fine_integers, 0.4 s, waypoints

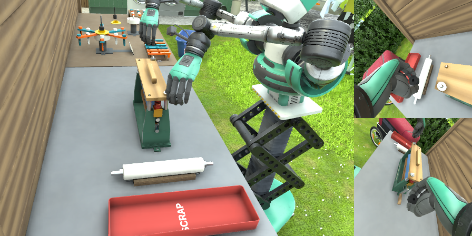R 544 -266 253, 0 0 -100, 30 95 0, 23, tips 15 28 124, 21 65 125, 4 67 125, -13 60 121, -28 63 110. L 542 226 243, 1 0 -100, -68 -73 -1, 24, tips 14 -29 124, 21 -68 125, 4 -68 125, -12 -64 122, -28 -66 109. Base. Camera 741 958 664, -23 -80 -55, -97 22 8
54366,-26603,25291,4790,31019,-57,2298,1478,2781,12380,2103,6475,12523,375,6683,12496,-1258,6005,12123,-2778,6278,10951,54242,22646,24289,-29210,11469,-90,2401,1356,-2919,12367,2093,-6849,12515,403,-6790,12518,-1240,-6395,12199,-2783,-6552,10938,0,0,0

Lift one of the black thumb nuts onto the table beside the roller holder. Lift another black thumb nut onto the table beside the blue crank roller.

53799,-27962,18261,13142,28544,-18,841,1559,3985,12070,2042,5918,12375,395,6135,12302,-1259,5999,12125,-2764,6342,10951,53742,23291,18506,-23626,20634,-84,894,1455,-4019,12067,2046,-6300,12400,400,-6240,12338,-1241,-6390,12201,-2776,-6538,10935,-3,-9,-4
